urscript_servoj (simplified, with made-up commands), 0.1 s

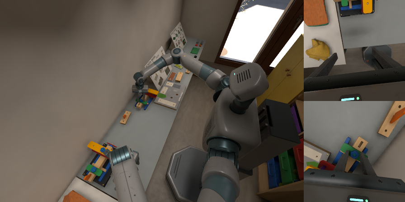R joints 94 35 -112 86 -85 71 121, 671 -235 87, 0 0 -100, 95 32 0, 41. L joints -20 121 22 128 113 -72 45, 430 393 298, 0 0 -100, 0 -100 0, 128. Torso joints 688. Base. Camera 273 511 1052, 24 -60 -76, -93 -36 0
right: servoj([1.6410, 0.6063, -1.9548, 1.5096, -1.4900, 1.2331, 2.1190])
right: rq_move(174)
left: servoj([-0.3429, 2.1046, 0.3799, 2.2296, 1.9704, -1.2614, 0.7899])
left: rq_move(0)
set_torso([0.688])
set_base([0.000, 0.000, 0.0000])

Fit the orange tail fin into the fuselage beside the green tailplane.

right: servoj([1.6527, 0.6064, -1.9499, 1.5105, -1.4810, 1.2460, 2.1213])
set_base([0.000, 0.000, 0.0002])
